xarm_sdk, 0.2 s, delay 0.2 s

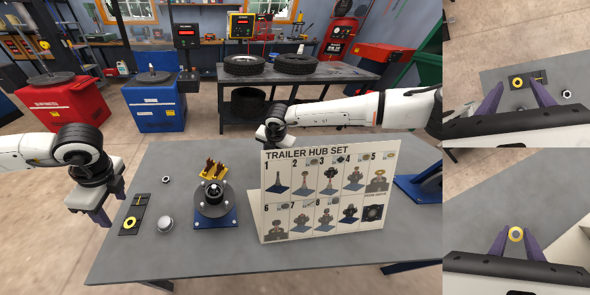R 596 -247 877, 29 -25 -93, -65 -76 0, 39. L 365 301 914, 1 24 -97, 100 -4 0, 70. Base. Camera 153 -4 1338, 74 -3 -67, -5 -100 0
right.set_servo_cartesian([595.6, -247.0, 876.8, -180.0, -22.3, -40.5])
right.set_gripper_position(260)
left.set_servo_cartesian([365.2, 301.0, 914.2, -179.9, -14.0, 87.5])
left.set_gripper_position(465)
base.move(0.0, 0.0, 0.0)

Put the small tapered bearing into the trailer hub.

right.set_servo_cartesian([587.9, -196.0, 936.0, -180.1, -21.9, -24.3])
right.set_gripper_position(208)
left.set_servo_cartesian([365.3, 301.0, 914.1, -179.9, -14.0, 87.5])
